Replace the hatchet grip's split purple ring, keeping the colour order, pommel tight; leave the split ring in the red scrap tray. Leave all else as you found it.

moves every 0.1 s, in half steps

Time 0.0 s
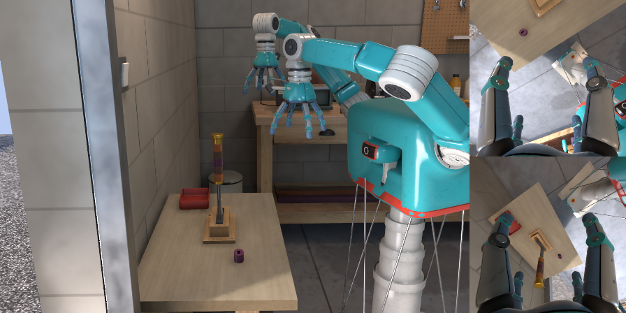C515 R527538607500600499525500403126t500427623i572500623m500572623r428500623e570500663 L543556528500600500476500597126t500573623i573500623m500427623r427500623e593516476

R502498500t500501500i499500500m500499500r501500500 L502498500t500499500i499500500m500501500r501500500
R502502500500474500500t500509500i491500500m500491500r509500500 L499496506500524500500t500491500i491500500m500509500r509500500
R502506498502436500500t500512500i488500500m500488500r512500500 L494496517500562500500t500488500i488500500m500512500r512500500
R500510496502410500500t500511500i489500500m500489500r511500500 L488496525500588500500t500489500i489500500m500511500r511500500
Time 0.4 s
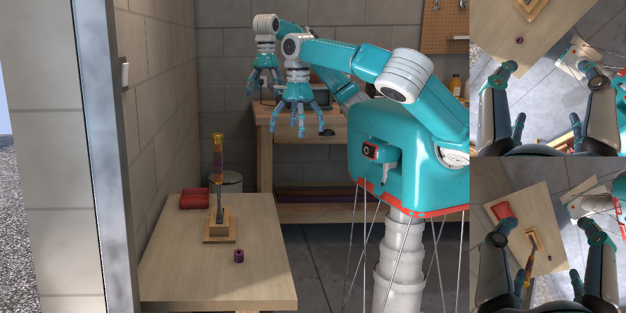C515 R527540607500600500554500416112t500437624i563500624m500563624r437500624e568501664 L542555530500600500507500600113t500563623i563500624m500437624r437500624e591517477

R501512494500398500500t500508499i490500499m500490499r510500499 L487496527500596500500t500491500i489500500m500511500r511500500
R502512496498396500500t500506500i490500500m500490500r510500500 L489496527500598500500t500494500i489500500m500511500r511500500
R502512498500398500500t500505500i489500500m500489500r511500500e482518506 L489498527500598500500t500495500i489500500m500511500r511500500e480512526
R502514496500396500500t500506500i488500500m500488500r512500500e484516504 L489498527500600500500t500495500i489500500m500511500r511500500
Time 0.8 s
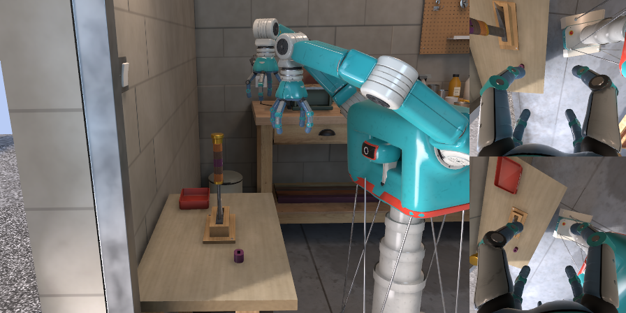C515 R527543606500600500598501478093t500445623i551500623m500551623r449500623e564506666 L539555536500600500573500569093t500555624i551500623m500449623r449500623e585521482

R503512494500396498500t500507500i489500500m500489500r511500500e482518504 L488498525500600500500t500494500i489500500m500511500r511500500e485506528
R501512494500398498500t500508500i489500500m500489500r511500500e480520504 L488498525500598500500t500493500i489500500m500511500r511500500e489502527
R502512496500396500500t500508500i494500500m500494500r506500500e482522504 L489500527500600500500t500492500i490500500m500510500r510500500e487506527
R502512496498394500500t500508500i495500500m500495500r505500500e482522504 L489500527500596500500t500491500i495500500m500505500r505500500
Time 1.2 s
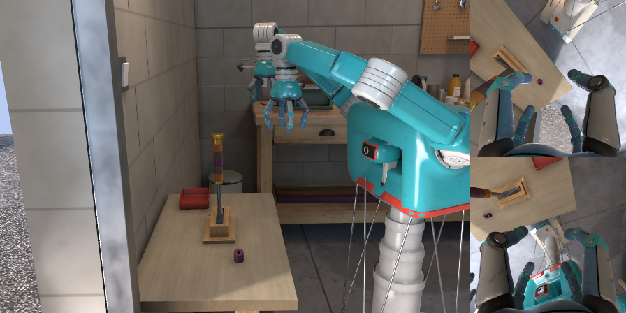C515 R527546604500600500584500554073t500454623i541500623m500541623r459500623e560510666 L536556541500600500600500501073t500547624i540500624m500460624r460500624e582522488

R502512496498396500500t500508500i496500500m500496500r504500500e482522504 L490502525500590500500t500491500i496500500m500504500r504500500
R502512496500396500500t500501500e482520502 L494500517500564500500t500494500
R502512496500396500500t500508499i485500497m500485497r515500497e482522502 L499498506500528500500t500493499i487500497m500513497r513500497
R501512494500396500500t500504500i498500500m500498500r502500500e484522502 Lt500496500i499500500m500501500r501500500
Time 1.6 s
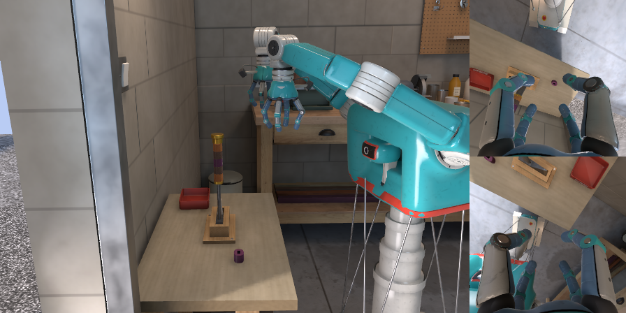C515 R527550603500600500521500598059t500461623i533500623m500533623r467500623e556515667 L534556544500600500593500464058t500538623i533500623m500467623r467500623e580524492

R501512494500398500500t500509499i490500498m500490498r510500498e484522500 Lt500492499i490500498m500510498r510500498
R502512496500396500500t500501500i506500501m500506501r494500501e484522500 Lt500499500i505500501m500495501r495500501
R504512496500398498500e484522500 Lt500501500
R504512496500400498500i506500501m500506501r494500501e486520499
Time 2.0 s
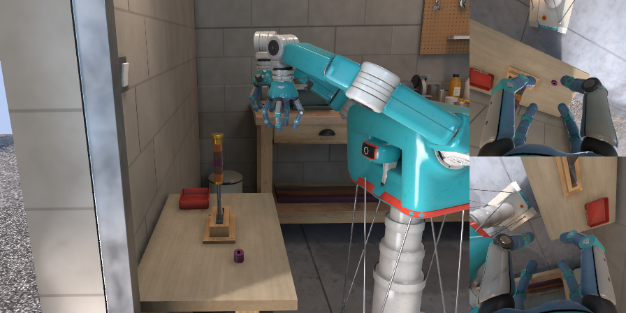C515 R527553602500600500447500585058t500464623i535500623m500535623r465500623e552520666 L534556544500600500593500464057t500536623i534500623m500466623r466500623e580524492

R502510496498406500500
R502506496498432500500
R502502500500470500500
R502498500
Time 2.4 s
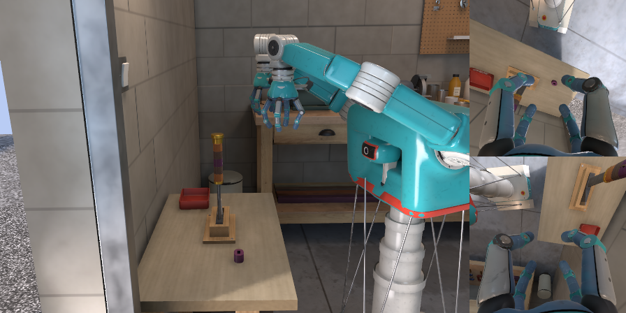C515 R527555601500600500418500557059t500463623i536500623m500536623r464500623e550523666 L534556544500600500593500465059t500537623i536500623m500464623r464500623e580524492

hold
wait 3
R504496502 L504496502
R504494502 L504494502
hold
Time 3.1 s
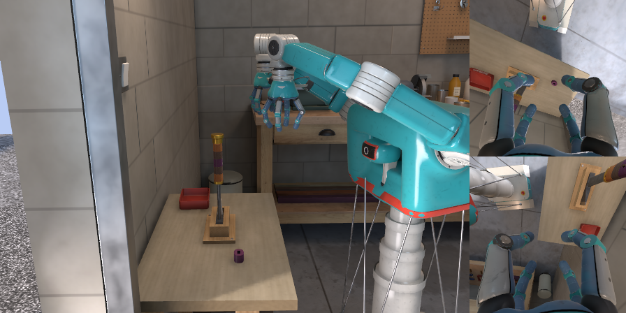C515 R527554602500600500418500557059t500463623i536500623m500536623r464500623e550522666 L535556544500600500593500465059t500537623i536500623m500464623r464500623e580524492

hold
hold
B504500497
B516500490
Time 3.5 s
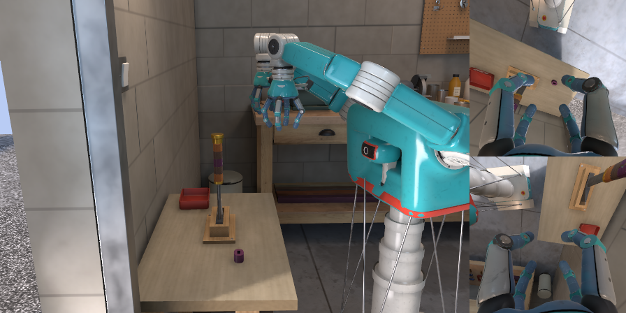C515 R526554602500600500418500558059t500463623i536500623m500536623r464500623e550522666 L534555544500600500593500464059t500537623i536500623m500464623r464500623e579524492

B530499479
B542499469
R496502502 L494502503 B550498464
B556497463
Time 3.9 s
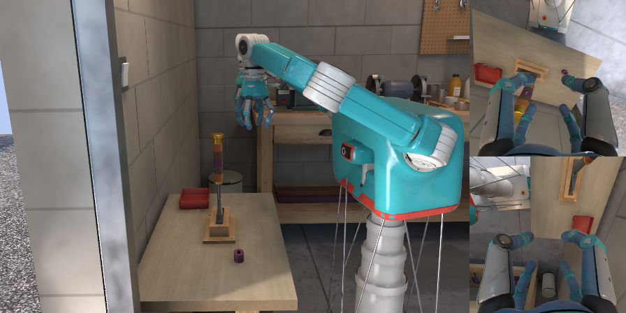C515 R510554609500600500425500566059t500463623i536500623m500536623r464500623e541522670 L511556551500600500589500455059t500537623i536500623m500464623r464500623e555524494

B555496468
B550495475
B542494485
R504494500 L506494499 B529493500
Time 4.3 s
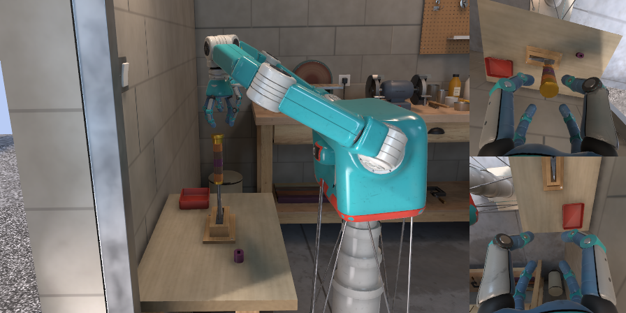C515 R494554619500600500433500574059t500463623i536500623m500536623r464500623e533523677 L488556562501600500583499444059t500537623i536500623m500464623r464500623e524524500

B515492514
hold
R508496497
hold
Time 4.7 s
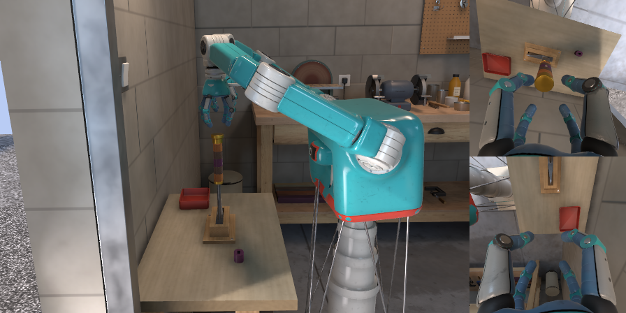C515 R491554616500600500431500572059t500463623i536500623m500536623r464500623e526522675 L487555558500600500585500447059t500537623i536500623m500464623r464500623e522524498

hold
hold
hold
hold
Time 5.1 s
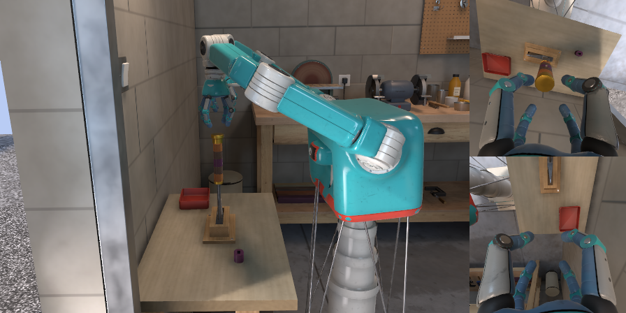C515 R491554616500600500431500572059t500463623i536500623m500536623r464500623e526522675 L487556558500600500585500447059t500537623i536500623m500464623r464500623e522524498

hold
hold
L502508502500520500500t500497500i498500500m500502500r502500500 B500500500
L503520506500540500500t500492498i489500497m500511497r511500497
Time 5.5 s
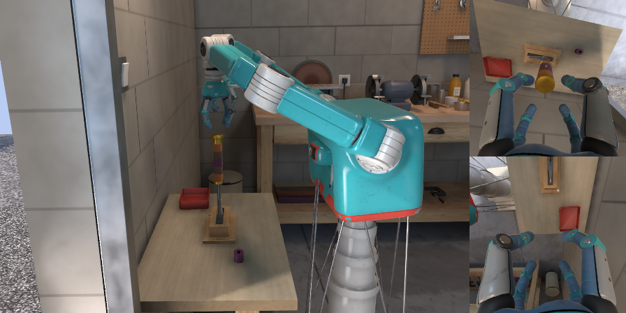C515 R491554616500600500431500572059t500463623i536500623m500536623r464500623e526522675 L487557558500600500579500439058t500536623i536500623m500464623r464500623e521525498

L501532508502546500500t500497500i497500500m500503500r503500500
L501538506502542500500t500495499i492500498m500508498r508500498
L500532504500526500500t500488497i483500495m500517495r517500495
L502522502500510500500t500494501i495500501m500506501r505500501
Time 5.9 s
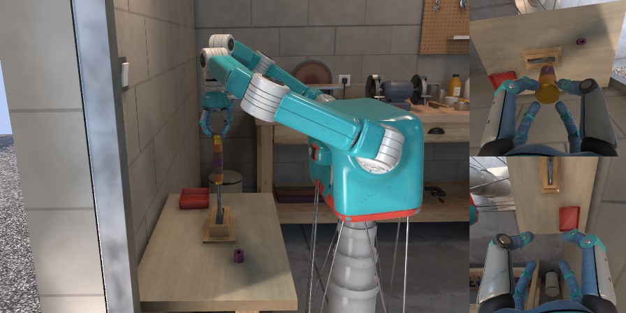C515 R491554616500600500431500572059t500463623i536500623m500536623r464500623e526522675 L487565560500600500562500421036t500526621i524500621m500476620r476500620e519530497

L502510500t500498501m500501502
L502506500t500499500i495500500m500503500r504500500
L500504500t500487494i480500491m500520491r520500491
L502500500500492500500t500480490i470500483m500529483r529500483
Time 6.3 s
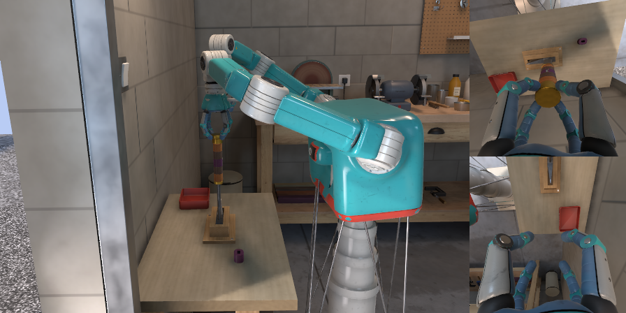C515 R491554616500600500431500572059t500463623i536500623m500536623r464500623e526522675 L487566560500600500562500421034t500525622i524500622m500477622r477500622e518531497

L502498500500450500500t500479489i469500481m500530482r530500481
L502498500498404502500t500479488i468500480m500530481r531500480
L502498500498384502500t500479489r530500482e510478499
L502496500500382500500i469500481r530500481
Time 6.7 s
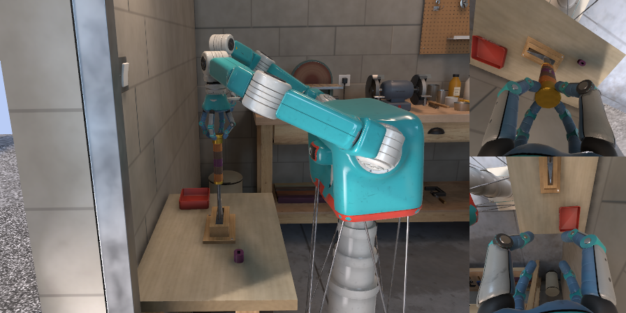C515 R491554616500600500431500572059t500463623i536500623m500536623r464500623e526522675 L487566559500600500598500479032t500524621i523500621m500478621r477500621e520528497

L502496500500382500500
L502496500500380502500
L502496500500382502500e512478501
L502496500500382500500
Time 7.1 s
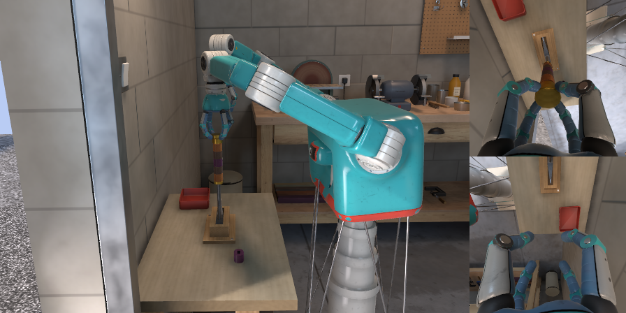C515 R491554616500600500431500572059t500463623i536500623m500536623r464500623e526523675 L487566559500600500578500563032t500524621i523500621m500478621r477500621e522524497

L502496500500382500500
L502496500500382502500
L502496502498380502500e515476507
L502496502498380500500
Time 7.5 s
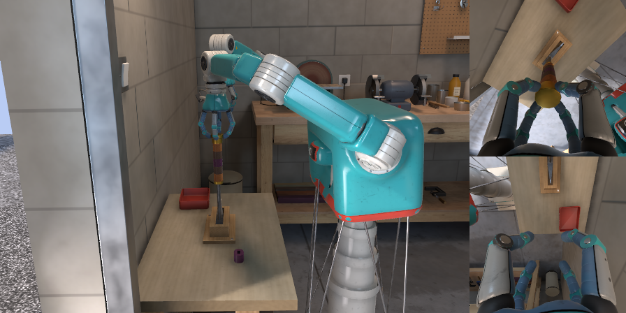C515 R491554616500600500431500572059t500463623i536500623m500536623r464500623e526522675 L487566559500600499499501600032t500524621i523500621m500478621r477500621e524520498

L502496500500382500500
L502496500500382502500e517474508
L502496500500382502500
L502496500500380500500
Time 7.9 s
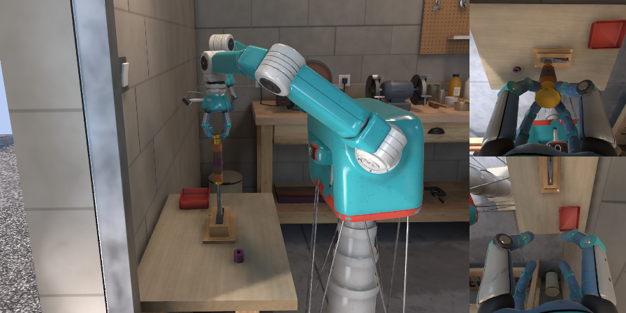C515 R491554616500600500431500572059t500463623i536500623m500536623r464500623e526522675 L487566560500600500421500562032t500524621i523500621m500478621r477500621e528514499

L502496500500382500500
L500496500500382500500e520474516
L502496500500380500500
L502496500498382500500
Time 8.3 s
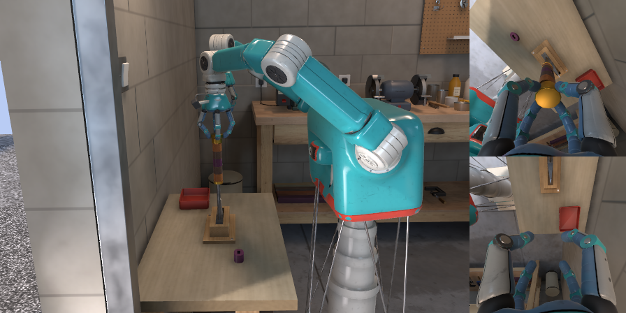C515 R491554616500600500431500572059t500463623i536500623m500536623r464500623e526522675 L487566560500600500403500477032t500524621i523500621m500478621r477500621e532509503

L502496498498384500500
L502496498500382500500
L504496500500382502500e526476522
L504496500498384500500t500484492i476500487m500524487r524500487
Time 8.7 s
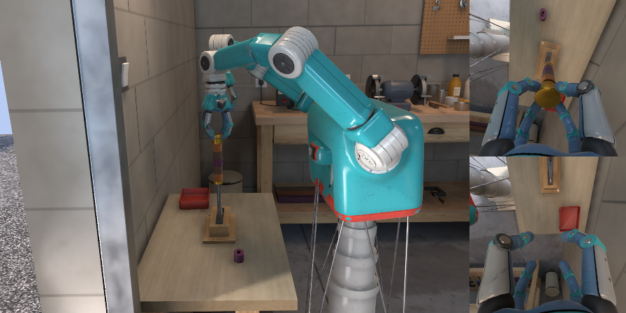C515 R491554616500600500431500572059t500463623i536500623m500536623r464500623e526522675 L487566560500600500456500410032t500524621i523500621m500478621r477500621e536505507

L502496498500382500500t500495498i491500497m500509497r509500497
L500496498500398502500t500501500i501500500m500499500r499500500
L502496498500480500500t500502500i502500500m500498500r498500500
L502498500500570500500t500503500i503500500m500497500r497500500
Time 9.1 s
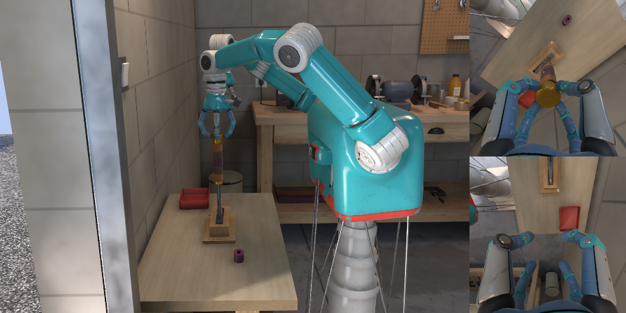C515 R491554616500600500431500572059t500463623i536500623m500536623r464500623e526522675 L487566560500600500493500400037t500526621i526500622m500475622r475500622e539502510

L500498498500610500500t500503500i503500500m500498500r497500500
L502498498500618500500m500498500e480518480
L504496502500620500500t500501500
L504496502500618500500
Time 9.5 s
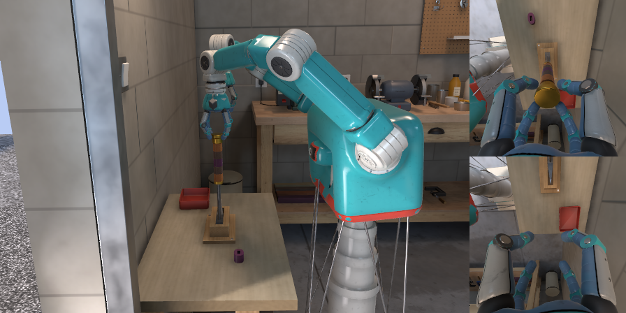C515 R491554616500600500431500572059t500463623i536500623m500536623r464500623e526523675 L487566560500600500418500442042t500528621i528500622m500473622r472500622e535506505

L502498500500618500500i501500500m500498500r498500500
L500498500500618500500t500502501i503500501m500496501r497500501
L502498500500618500500t500503501m500496501r496500501
L502498500500618500500t500503501i503500501m500496501e483520488
